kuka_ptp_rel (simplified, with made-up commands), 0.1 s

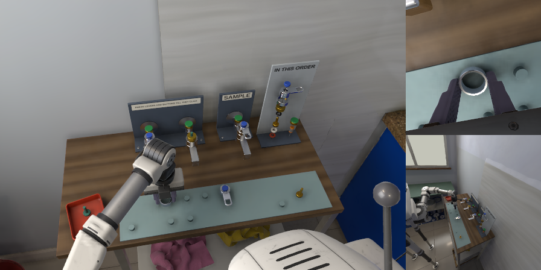R joints -74 102 76 122 72 95 139, 623 72 23, 0 -1 -100, -17 -99 1, 37. Torso joints 621. Base. Camera 115 164 924, 60 -24 -76, -34 -94 3

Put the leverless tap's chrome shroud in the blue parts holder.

GRIP(51.7)
